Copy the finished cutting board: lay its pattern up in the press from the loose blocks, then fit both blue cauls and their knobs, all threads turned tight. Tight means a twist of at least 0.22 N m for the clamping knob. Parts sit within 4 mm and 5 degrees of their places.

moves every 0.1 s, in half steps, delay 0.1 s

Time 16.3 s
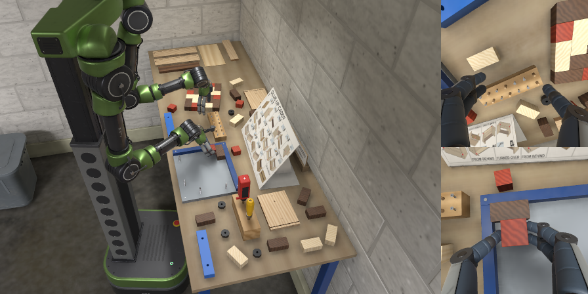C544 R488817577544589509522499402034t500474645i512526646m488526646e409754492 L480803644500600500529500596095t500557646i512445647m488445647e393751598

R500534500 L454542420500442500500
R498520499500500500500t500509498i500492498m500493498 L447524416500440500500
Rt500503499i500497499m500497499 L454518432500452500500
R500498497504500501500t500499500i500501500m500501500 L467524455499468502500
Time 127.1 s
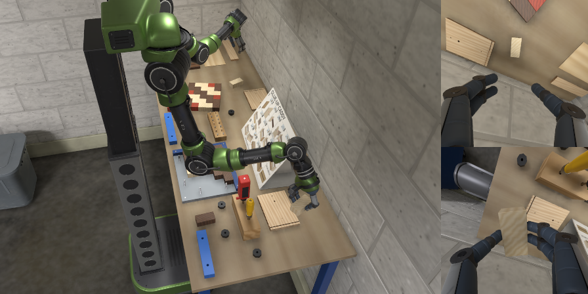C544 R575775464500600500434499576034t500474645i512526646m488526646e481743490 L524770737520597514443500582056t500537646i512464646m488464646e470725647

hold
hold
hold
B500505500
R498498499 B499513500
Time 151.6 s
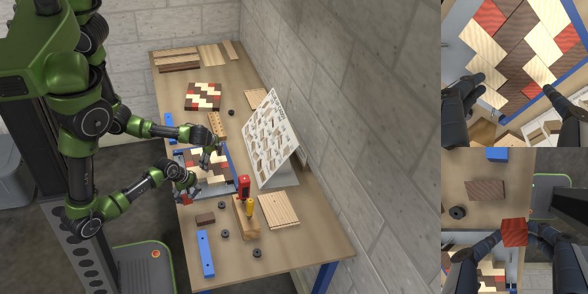C544 R466808498496599509405500468035t500474645i512526646m488526646e394742424 L491810554504600505553494585096t500557645i512444647m488444647e394745548

R528502618516512505500t500512497i500490497m500490498 L492446571492422504500
R528504615517512504500t500513496i500489497m500489497 L493450553496442502500
R523516593513510503500t500514496 L496466530499466502500
R514526563510506500500t500515496i500487497m500487497 L497482513500484500500
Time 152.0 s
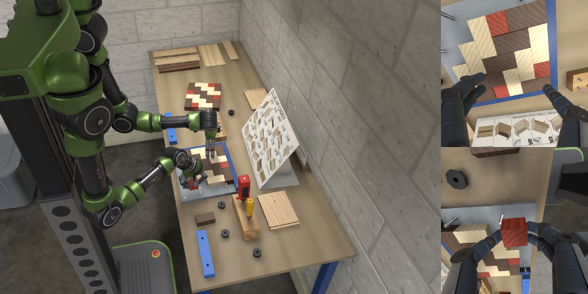C544 R471809519494598519403500475034t500474645i512526646m488526646e405745436 L490802567500600500506500600096t500557645i512444647m488444647e402744549

R506522531506504499500
hold
Rt500512497i500490497m500490497
Rt500509498i500492498m500492498
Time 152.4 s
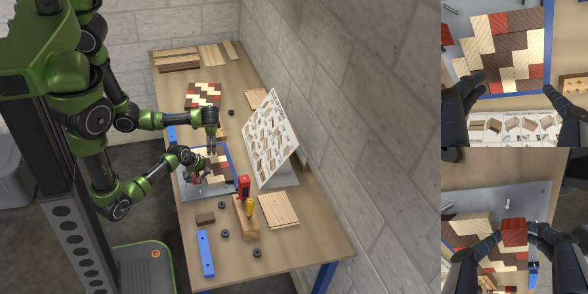C544 R473813528495597523403500478034t500474645i512526646m488526646e410745441 L489800569501600500499500600096t500557645i512444647m488444647e403743550

Rt500508498m500493498
Ri500493498
hold
hold
R497520500
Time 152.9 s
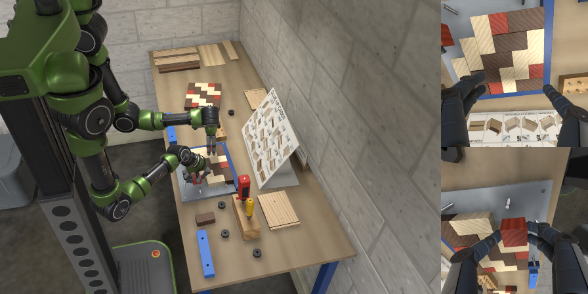C544 R474813528495597524402500478035t500474645i512526646m488526646e410745441 L489800569500600500499500600096t500557645i512444647m488444647e403743550

R497542503499498502500
R497552503
R499546502
R497534500t500510497i500491498m500492498
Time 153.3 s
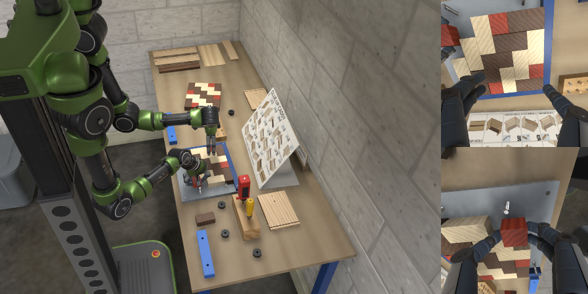C544 R473820528494597523403499477035t500474645i512526646m488526646e411745443 L489800569500600500499500600096t500557645i512444647m488444647e403743550

R497520500t500507499i500494499m500494499
Rt500502500i500498500m500498500
R497500497501500496500t500499500i500501500m500501500
R495490496506502477500t500498500i500502500m500502500
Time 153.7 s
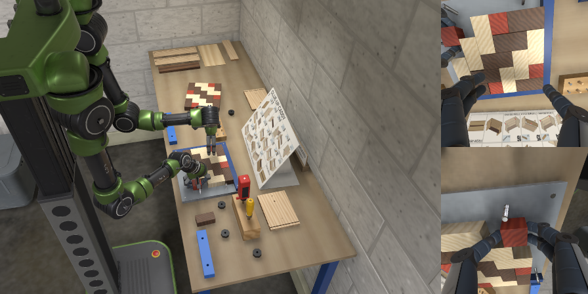C544 R473823529494597523403499477036t500473646i512526646m488526647e411745444 L489800569500600500499500600096t500557645i512444647m488444647e403743550

R492484494512502453500t500497500i500503500m500503500
R495482496513500446500t500496500i500504500m500504500
R512486504510498462500t500496500i500504500m500504500
R528492513
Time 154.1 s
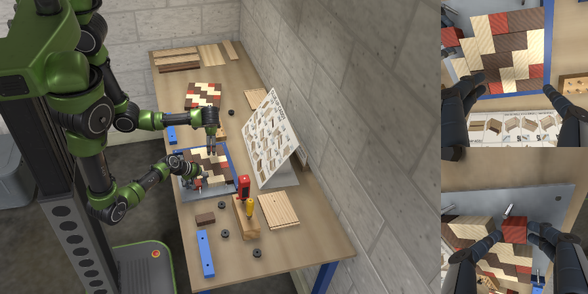C544 R474821528518594528406525478043t500469646i512530646m488530647e407745437 L489800569500600500499500600096t500557645i512444647m488444647e403743550

R537498514t500498500m500502500
R533500514
R527500509
R518498507
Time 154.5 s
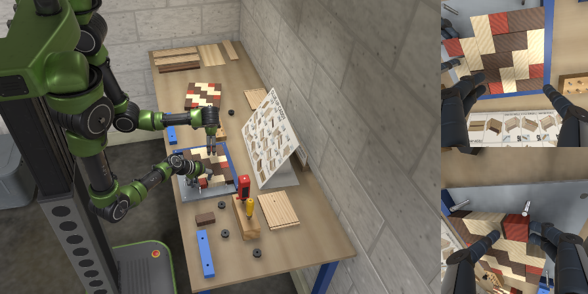C544 R480820531522593530407529478048t500467646i512532646m488532647e409745440 L490800569500600500499500600096t500557645i512444647m488444647e403743550

hold
hold
hold
Ri500497500
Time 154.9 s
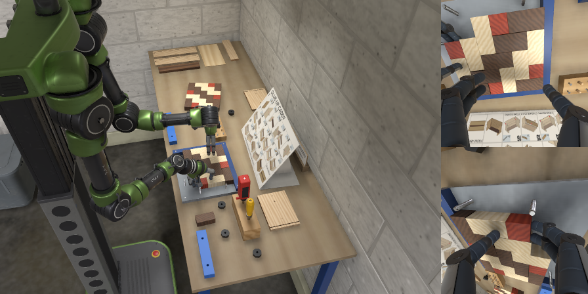C544 R481820531521593530407529478050t500467646i512535646m488534647e410745441 L489800569500600500499500600096t500557645i512444647m488444647e403743550

hold
Ri500496500m500498500
Ri500495500
Rm500497500
Ri500494500
R494498498 L498502496499496502500
R478494492i500494500 L496506486497488500500
